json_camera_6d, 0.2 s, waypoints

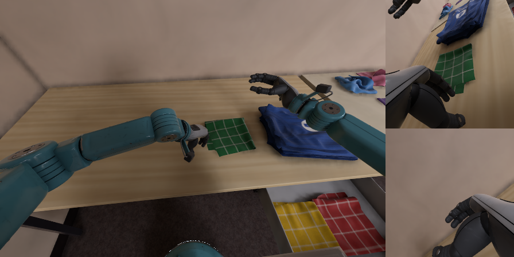R 214 -157 508, -97 -18 17, 25 -73 64, 50, tips 15 14 124, 21 79 126, 4 79 126. L 18 72 552, 1 66 76, -70 54 -46, 37, tips 15 -21 125, 21 -73 126, 4 -73 125. Base. Head -6 49. Camera 1329, 0 -66 -75
{"right": {"position": [0.214, -0.157, 0.508], "rotation": [-0.003, -0.663, -0.748, 0.248, -0.725, 0.642], "gripper": 0.050, "thumb": [0.015, 0.014, 0.124], "index": [0.021, 0.079, 0.126], "middle": [0.004, 0.079, 0.126]}, "left": {"position": [0.018, 0.072, 0.552], "rotation": [0.711, 0.529, -0.464, -0.704, 0.540, -0.462], "gripper": 0.037, "thumb": [0.015, -0.021, 0.125], "index": [0.021, -0.073, 0.126], "middle": [0.004, -0.073, 0.125]}, "base": [0.000, 0.000, 0.000], "head": [-0.100, 0.849]}

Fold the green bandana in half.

{"right": {"position": [0.214, -0.157, 0.508], "rotation": [-0.003, -0.663, -0.748, 0.248, -0.726, 0.642], "gripper": 0.050, "thumb": [0.015, 0.014, 0.124], "index": [0.021, 0.079, 0.126], "middle": [0.004, 0.078, 0.126]}, "left": {"position": [0.029, 0.063, 0.565], "rotation": [0.806, 0.445, -0.389, -0.591, 0.614, -0.522], "gripper": 0.037, "thumb": [0.015, -0.021, 0.125], "index": [0.021, -0.072, 0.126], "middle": [0.004, -0.072, 0.125]}, "base": [0.000, 0.000, 0.000], "head": [-0.101, 0.849]}
